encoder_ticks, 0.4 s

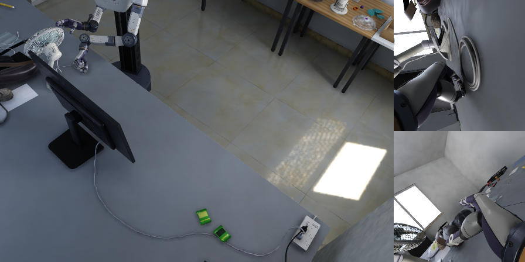R joints -42 -4 -14 121 54 59 10, 339 -262 193, 99 -14 10, -16 -94 30, 96, tips 15 -12 123, 21 101 126, 4 107 125, -13 107 121, -28 104 102. L joints 30 -1 -78 78 -33 -85 24, 512 -44 12, 46 66 -59, -82 57 0, 4, tips 15 -33 124, 16 -60 125, 6 -44 71, -10 -40 63, -21 -40 57. Torso joints 714. Base. Camera 1964 1090 1688, -59 -10 -80, -30 95 10
1571,2006,1893,3427,2662,2720,2163,96,15,-12,123,21,101,126,4,107,125,-13,107,121,-28,104,102,2393,2033,1166,2939,1677,1078,2324,4,15,-33,124,16,-60,125,6,-44,71,-10,-40,63,-21,-40,57,714,0,0,2048

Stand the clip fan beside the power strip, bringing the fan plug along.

1572,2007,1893,3425,2662,2722,2165,74,15,5,125,21,92,126,4,95,125,-13,95,121,-27,95,107,2405,2043,1161,2963,1692,1062,2317,0,19,-65,109,22,-28,109,6,-44,67,-10,-40,59,-21,-40,54,715,0,0,2048
